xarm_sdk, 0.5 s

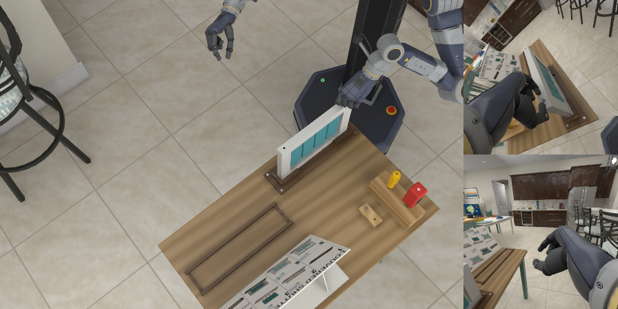R 500 -322 362, 63 46 -63, 78 -45 44, 9, tips 15 30 124, 15 64 125, 6 43 75, -10 40 66, -22 39 60. L 398 85 248, 1 -3 -100, -93 37 -2, 9, tips 17 -29 106, 18 -64 108, 7 -43 74, -10 -42 64, -21 -38 58. Base. Camera 1286 308 1779, -32 -27 -91, -51 86 -8
right.set_servo_cartesian([500.5, -322.0, 361.8, 145.0, -39.8, 83.9])
right.set_gripper_position(81)
right.move_thumb(14.8, 29.8, 124.1)
right.move_index(15.3, 64.2, 125.1)
right.move_middle(6.5, 43.5, 74.6)
right.move_ring(-9.9, 40.3, 66.1)
right.move_little(-21.6, 39.0, 59.7)
left.set_servo_cartesian([398.2, 85.0, 247.6, -179.0, -1.4, -111.6])
left.set_gripper_position(83)
left.move_thumb(17.2, -29.5, 106.0)
left.move_index(17.6, -64.3, 108.0)
left.move_middle(6.6, -43.3, 74.1)
left.move_ring(-9.8, -41.7, 64.5)
left.move_little(-21.2, -38.4, 58.4)
base.move(0.0, 0.0, 0.0)

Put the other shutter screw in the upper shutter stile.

right.set_servo_cartesian([500.4, -321.8, 361.9, 145.0, -39.8, 83.9])
right.move_thumb(14.8, 29.6, 124.1)
right.move_index(15.1, 64.5, 125.1)
right.move_middle(6.4, 43.4, 74.6)
right.move_ring(-9.9, 40.3, 66.2)
right.move_little(-21.4, 39.1, 59.8)
left.set_servo_cartesian([402.2, 89.8, 270.4, -179.5, -1.2, -110.1])
left.set_gripper_position(85)
left.move_thumb(17.2, -29.3, 106.0)
left.move_index(17.8, -63.6, 107.8)
left.move_middle(6.5, -43.4, 74.3)
left.move_ring(-9.8, -41.2, 64.9)
left.move_little(-21.1, -39.4, 59.2)
